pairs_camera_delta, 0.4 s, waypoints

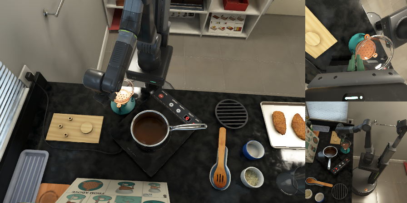R -194 -15 968, 9 30 95, 55 -81 20, 3. Base. Camera 1010, 3 -46 -89

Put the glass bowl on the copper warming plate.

position x=-2 y=+4 z=+1 rotation rx=+0.1 ry=+0.1 rz=-0.1 grip=-3 | base forward=+0 left=+0 turn_left=+0.0
